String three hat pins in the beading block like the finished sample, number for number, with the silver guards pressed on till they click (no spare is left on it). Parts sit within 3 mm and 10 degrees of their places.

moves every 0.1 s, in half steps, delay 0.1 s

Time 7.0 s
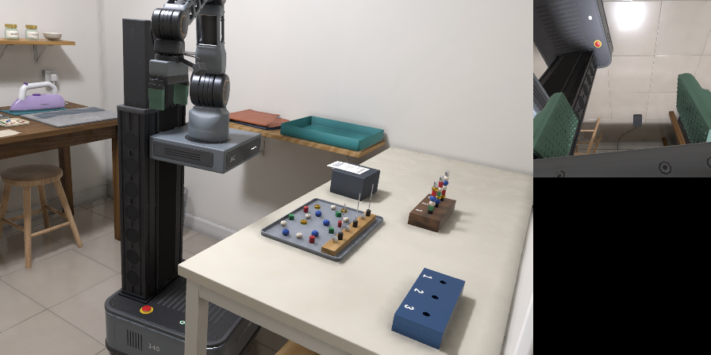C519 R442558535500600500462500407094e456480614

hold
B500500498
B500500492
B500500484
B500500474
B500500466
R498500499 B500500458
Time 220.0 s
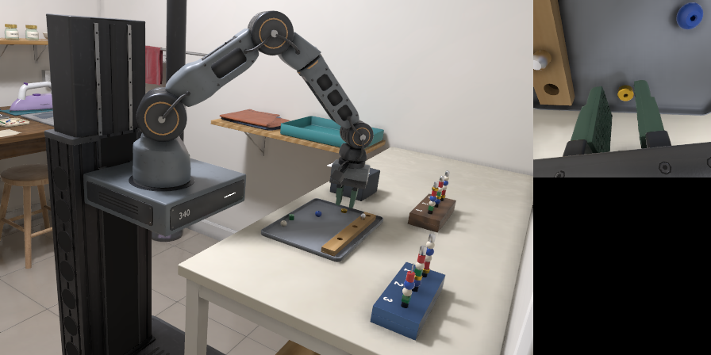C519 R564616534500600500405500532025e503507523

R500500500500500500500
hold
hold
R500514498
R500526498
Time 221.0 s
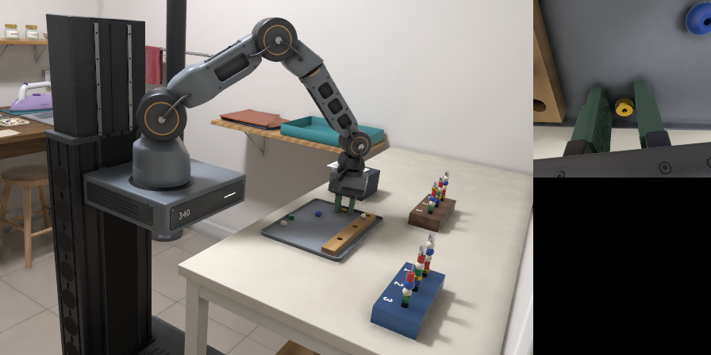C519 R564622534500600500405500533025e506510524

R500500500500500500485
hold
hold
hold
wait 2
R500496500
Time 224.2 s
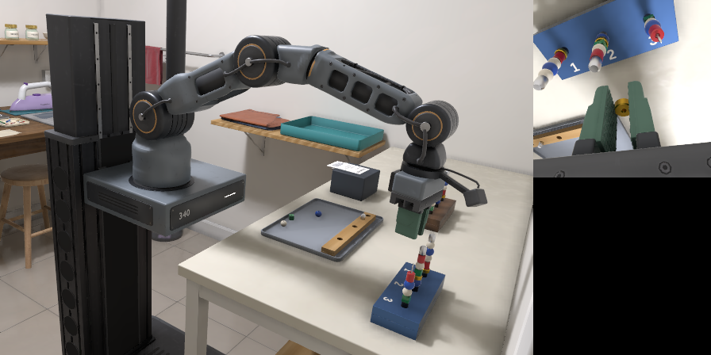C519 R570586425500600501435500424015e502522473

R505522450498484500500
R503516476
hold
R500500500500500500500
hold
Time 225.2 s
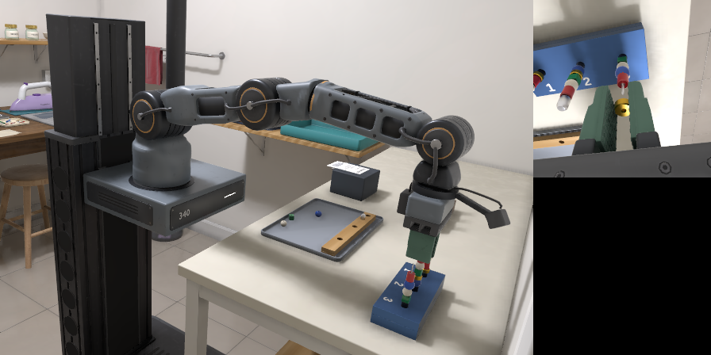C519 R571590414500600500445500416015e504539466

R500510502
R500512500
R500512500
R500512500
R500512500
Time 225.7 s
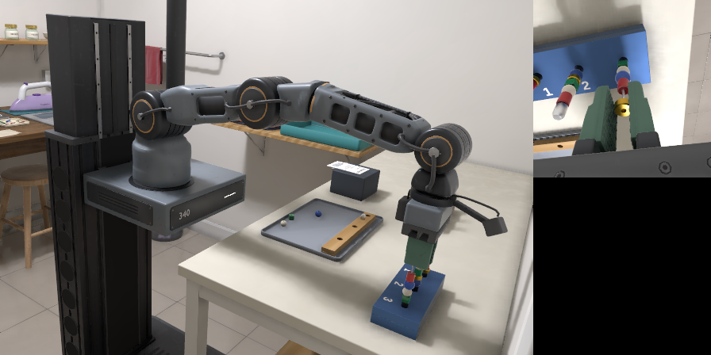C519 R571593414500600500445500416015e504538466

R500510500
hold
hold
R500500500
R500510500
R500518500500500500510
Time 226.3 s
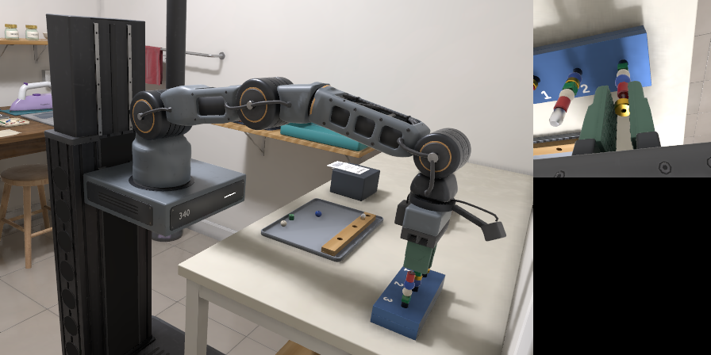C519 R571595414500600500445500416015e504538466

R500514500500500500509
hold
R500500500
R500496500500500500495
R500478500
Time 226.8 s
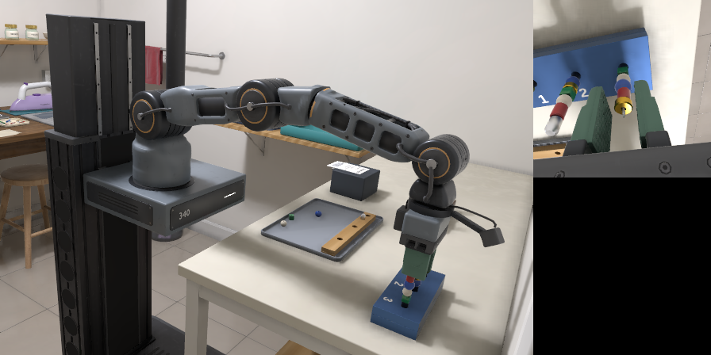C519 R571597414500600500445500416021e505539466

R499456506
R500446528
R500454559
R502472589
R502490605
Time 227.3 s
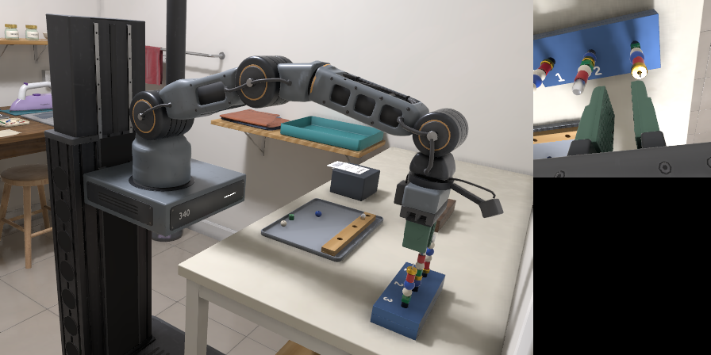C519 R571587422500600500445500416020e503529470

R501504613
R501512613
R501516613
R501520611
R501524611
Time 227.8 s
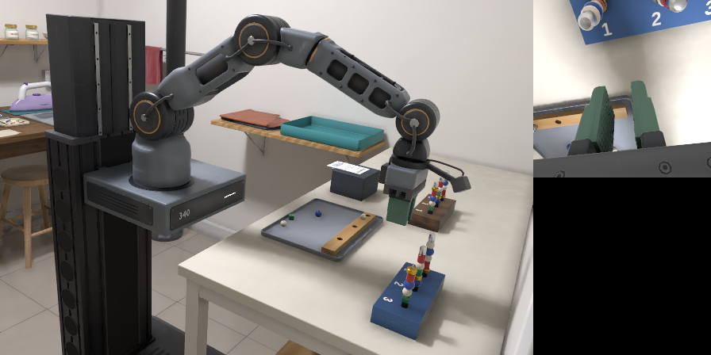C519 R572589451500600500445500416020e500510484

R501528611
R501530611
R501530609
R501532609
R502534607
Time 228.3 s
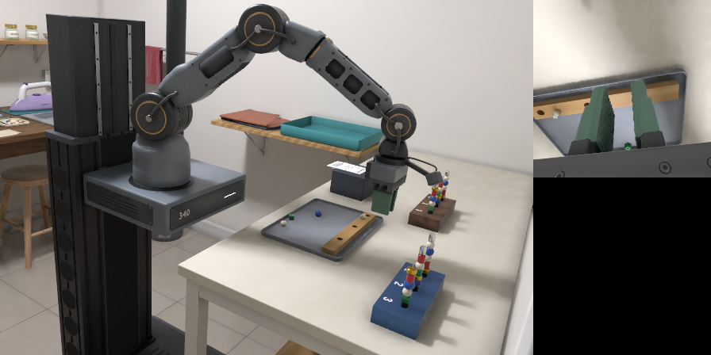C519 R572597480500600500445500416020e500505497

R502536607
R502538607
R502540605
R501542597
R502538575
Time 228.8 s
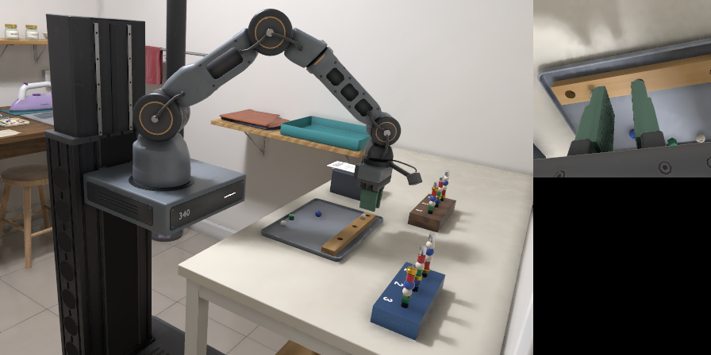C519 R573607508500600500445500416020e504507509

R501532553
R500520526
hold
hold
hold
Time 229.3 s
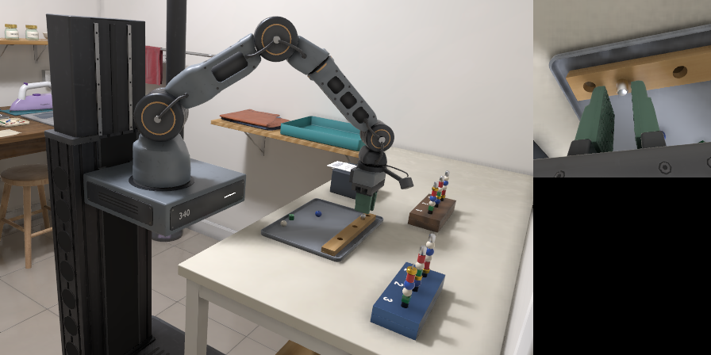C519 R573612517500600500445500416020e506510515

hold
R500512500
R500524500
R500526500
R500518500
R500510500
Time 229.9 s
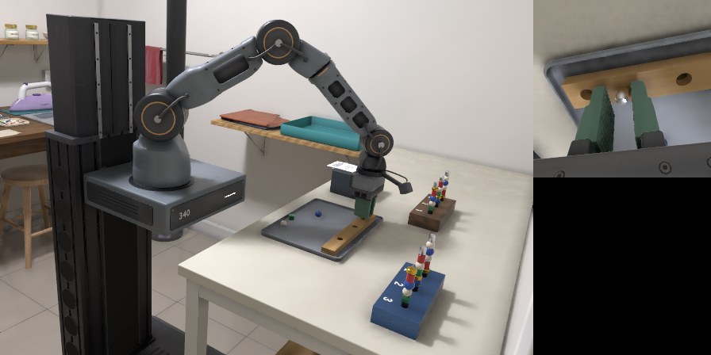C519 R573616517500600500445500416020e508512515

R500504500
hold
R500500500500500500480
hold
hold
hold
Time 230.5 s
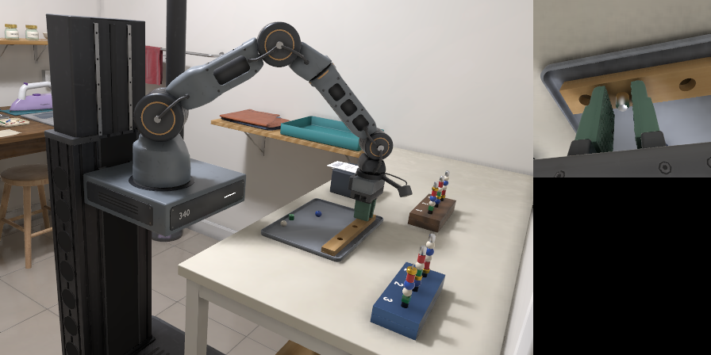C519 R573617517500600500445500416017e508513515

hold
hold
R500498500
R498480500
R499462494
R500456472
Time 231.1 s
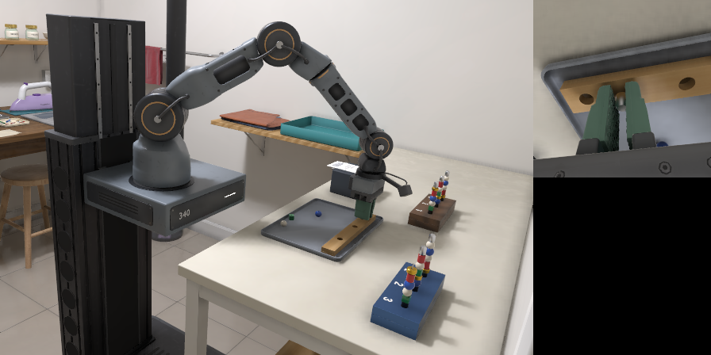C519 R573616517500600500445500416011e508512515

R499458445
R497460419
R497458403
R496460395
R496460393
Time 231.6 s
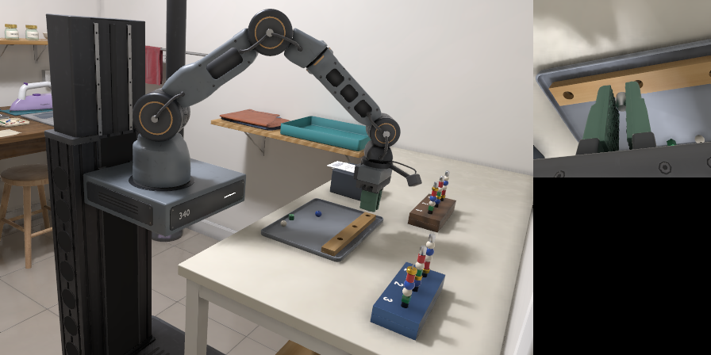C519 R573605502500600501445501416011e503506508

R496464393
R497464391
R497466389
R497468391
R497472391
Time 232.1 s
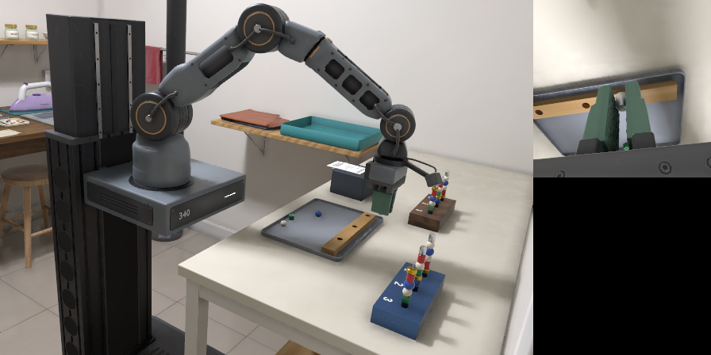C519 R572595473500600501445500416011e500505495

R497472389
R497474389
R497476389
R497480389
R497484387
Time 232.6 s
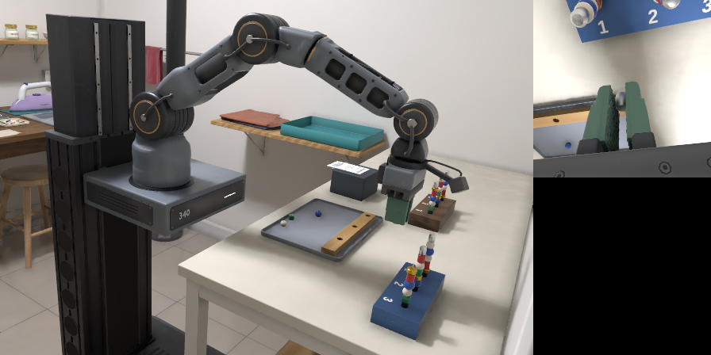C519 R570588445500600500445500416011e500511483

R497490389
R498500395
R499514421
R499524447
R499518476
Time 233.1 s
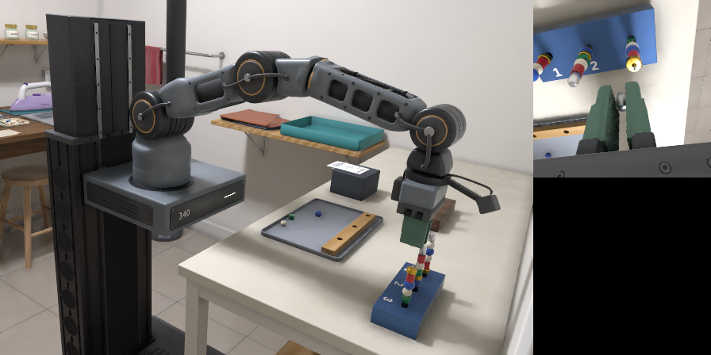C519 R569587418500600501445500416011e502528469

hold
hold
R502498500
hold
hold
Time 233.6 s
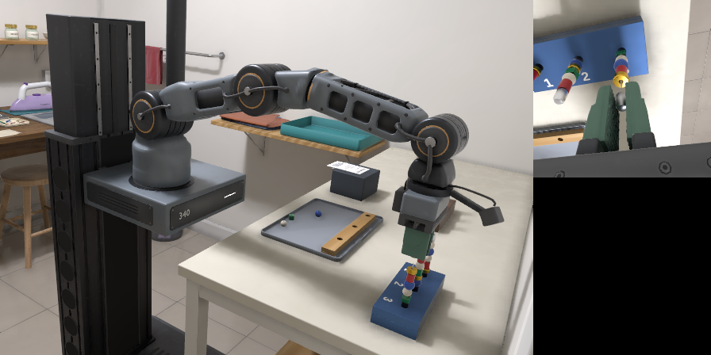C519 R569589415500600500445500416011e503532467

R500508500
R502516500
R502522500
R502520500
R500516500
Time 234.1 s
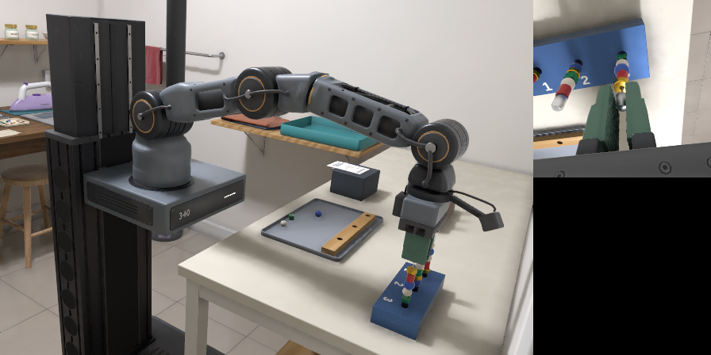C519 R570592415500600500445500416011e503534467

R500510500
hold
hold
R500502500500500500510
R500500500500500500507
hold
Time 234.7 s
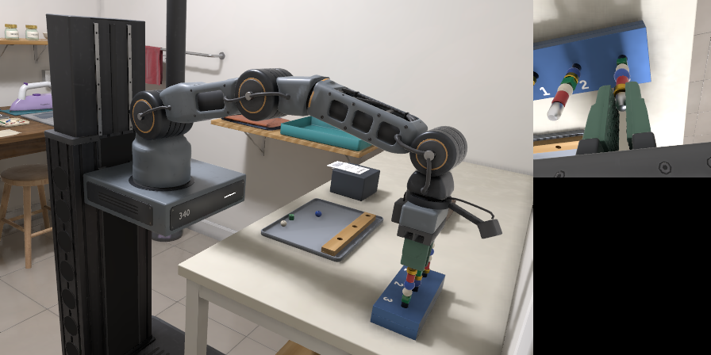C519 R570594415500600500445500416011e504534467

hold
R500498500
R500486500
R500474500500500500482
R500478500
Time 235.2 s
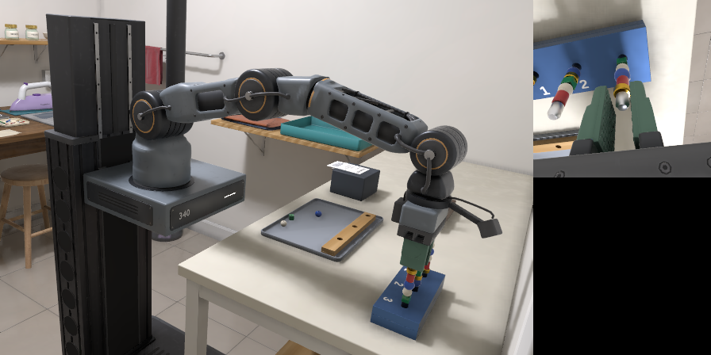C519 R570593415500600500445500416018e503534467

hold
R500500500
R500500500
hold
R500502500
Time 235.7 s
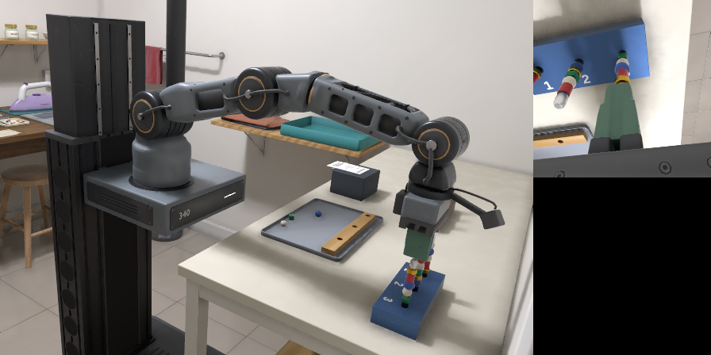C519 R570590415500600500445500416000e503534467

R500512500
R500524500
R500530500
R500534500
R500536500
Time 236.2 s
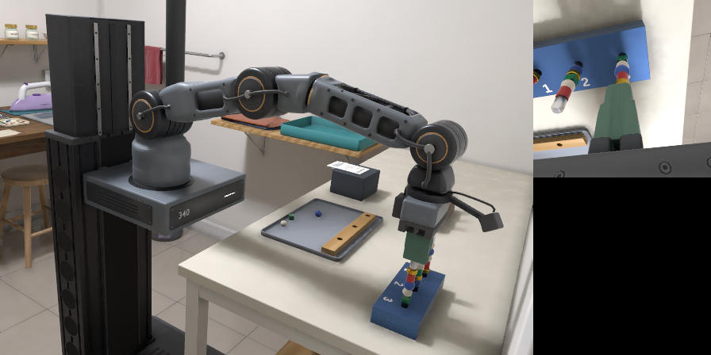C519 R570592415501600499445500416000e503534467

R500532500
R500518502
R500504502
R500500500
hold
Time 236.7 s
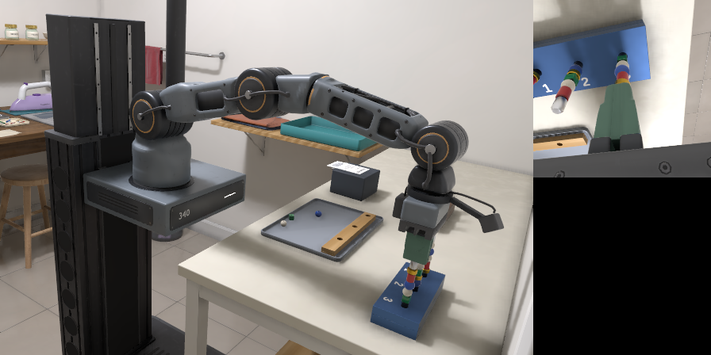C519 R570592415500600500445500416000e503534467

hold
hold
R500484502500500500540
R497468506500500500540
R493456521500500500540
R486454541500500500540
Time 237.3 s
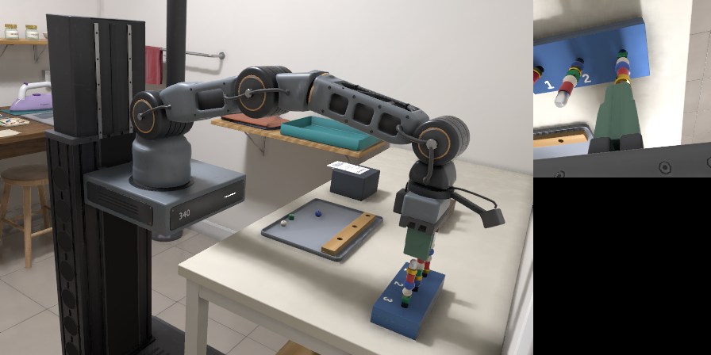C519 R570589415500600500445500416002e503532467

R481452564500500500540
R475454579500500500540
R472464585500500500540
R473476581500500500540
R479494564502500500540
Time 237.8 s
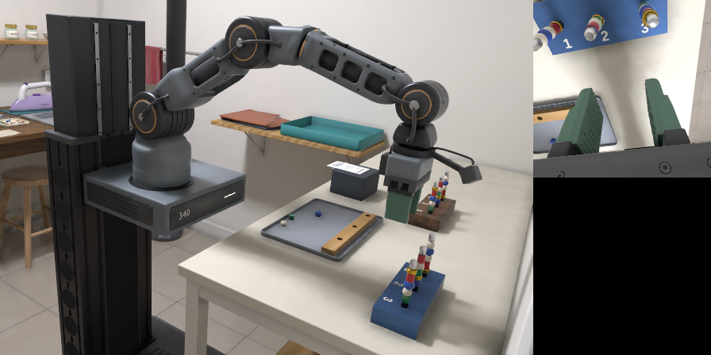C519 R565578431500600500445500416047e496510478

R486508545502500500538
R493510521
hold
R500500500
hold
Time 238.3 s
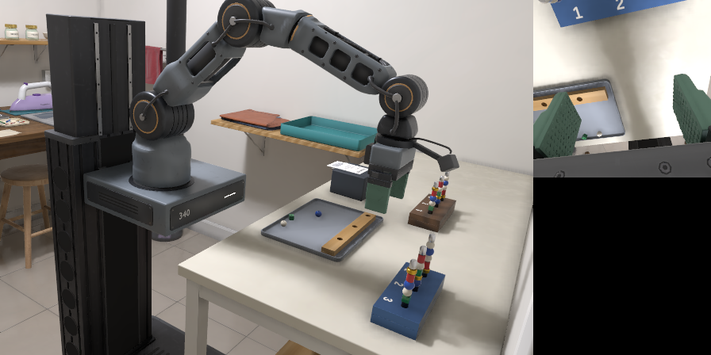C519 R562578442500600500445500416092e492502484

hold
hold
hold
hold
hold
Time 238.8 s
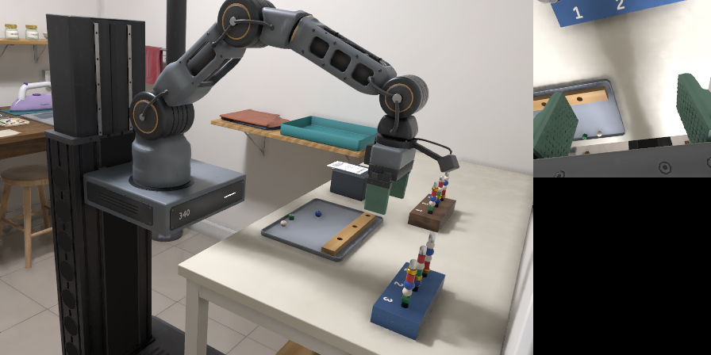C519 R562578442500600500445500416094e492503484

hold
hold
hold
hold
hold
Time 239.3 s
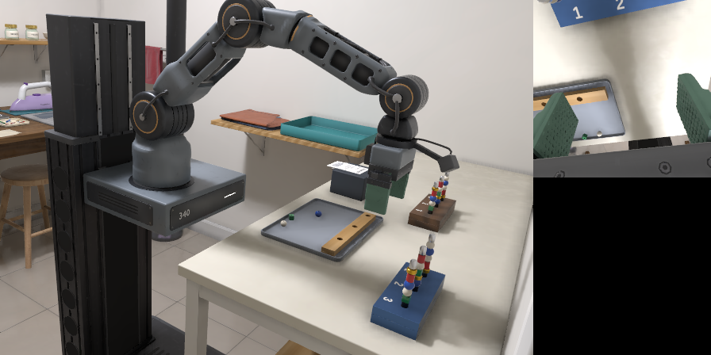C519 R562578442500600500445500416094e492503484

done
